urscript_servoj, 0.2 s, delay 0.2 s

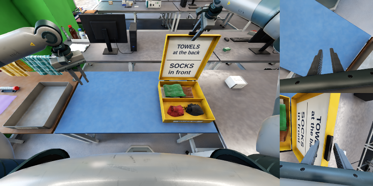R joints 104 40 -98 63 -93 67 -64, 868 -391 477, 50 -1 -86, 86 -2 50, 48. L joints 88 62 -79 120 -87 98 -83, 508 334 377, 0 0 -100, -61 79 0, 24. Torso joints 873. Base. Head 0 54. Camera 130 1 788, 58 0 -82, 0 -100 0
servoj([1.8117, 0.6973, -1.7157, 1.1010, -1.6319, 1.1780, -1.1210]) # right
rq_move(159) # right
servoj([1.5373, 1.0764, -1.3814, 2.1026, -1.5097, 1.7146, -1.4556]) # left
rq_move(207) # left
set_torso([0.873])
set_base([0.000, 0.000, 0.0000])
set_head([0.0001, 0.9487])

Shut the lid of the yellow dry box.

servoj([1.8347, 0.7788, -1.7262, 1.2731, -1.6768, 1.1788, -1.0309]) # right
rq_move(163) # right
servoj([1.5375, 1.0765, -1.3812, 2.1037, -1.5095, 1.7148, -1.4547]) # left
set_base([0.000, 0.000, -0.0003])
